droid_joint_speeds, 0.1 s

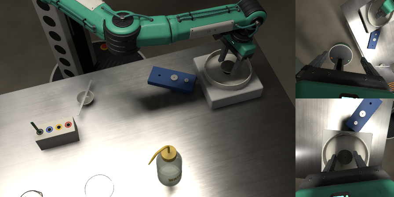R joints 90 22 -95 62 88 -100 -13, 717 -195 101, -14 -20 -97, -81 59 0, 56. L joints 107 17 -81 98 -72 101 -96, 501 -9 317, 0 0 -100, 0 -100 0, 110. Torso joints 625. Camera 863 -990 1097, -28 48 -83, 91 42 -6

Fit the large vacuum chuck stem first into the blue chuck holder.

[-0.18, -0.02, 0.26, -0.34, 0.24, -0.06, 1.84, 0.49, -0.05, 0.01, -0.03, 0.06, -0.05, -0.05, 0.02, 0.00, 0.040]
